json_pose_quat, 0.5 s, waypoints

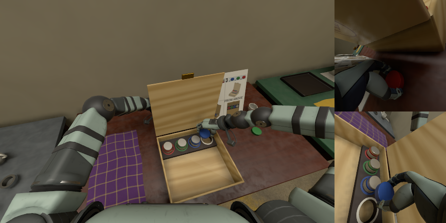R 425 -193 918, 1 1 -100, 46 89 1, 46, tips 13 8 104, 20 66 105, 6 67 105, -9 37 46. L 526 1 814, 0 -1 -100, 21 98 -1, 45, tips 13 -12 104, 20 -68 105, 5 -70 105, -8 -34 54. Base. Head 0 53. Camera 130 -2 1492, 60 0 -80, 0 -100 0
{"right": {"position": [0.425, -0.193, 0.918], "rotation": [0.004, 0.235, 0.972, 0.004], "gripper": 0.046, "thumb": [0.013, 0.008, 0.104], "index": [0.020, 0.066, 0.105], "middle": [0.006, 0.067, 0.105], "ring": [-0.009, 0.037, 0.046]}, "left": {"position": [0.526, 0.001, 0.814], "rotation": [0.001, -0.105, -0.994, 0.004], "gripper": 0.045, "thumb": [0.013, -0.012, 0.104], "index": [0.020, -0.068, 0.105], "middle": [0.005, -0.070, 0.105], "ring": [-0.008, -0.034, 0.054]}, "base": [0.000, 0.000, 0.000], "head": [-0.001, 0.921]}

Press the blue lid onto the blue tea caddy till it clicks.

{"right": {"position": [0.413, -0.153, 0.897], "rotation": [0.003, 0.240, 0.971, 0.005], "gripper": 0.031, "thumb": [0.016, 0.040, 0.097], "index": [0.018, 0.049, 0.101], "middle": [0.005, 0.052, 0.101]}, "left": {"gripper": 0.029, "thumb": [0.017, -0.052, 0.090], "index": [0.018, -0.045, 0.100], "middle": [0.005, -0.047, 0.098], "ring": [-0.008, -0.034, 0.050]}, "head": [0.002, 0.920]}
